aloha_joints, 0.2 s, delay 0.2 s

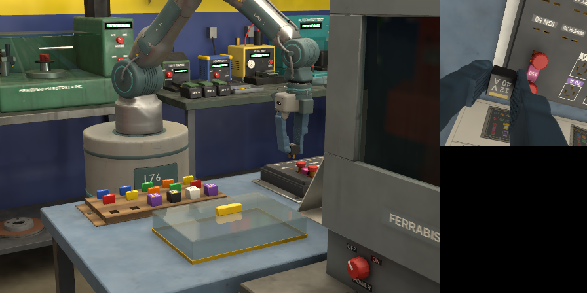R joints -22 36 92 -1 53 23, 579 220 121, -1 -1 -100, 2 100 -1, 27. Torso joints 222. Base. Camera 1811 -702 499, -85 48 -24, 49 87 0
[-0.386, 0.628, 1.600, -0.012, 0.923, 0.410, 0.30, 0.222, 0.000, 0.000, 0.000]

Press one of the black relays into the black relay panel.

[-0.548, 0.792, 1.307, -0.001, 1.046, 0.564, 0.00, 0.222, 0.000, 0.000, 0.000]
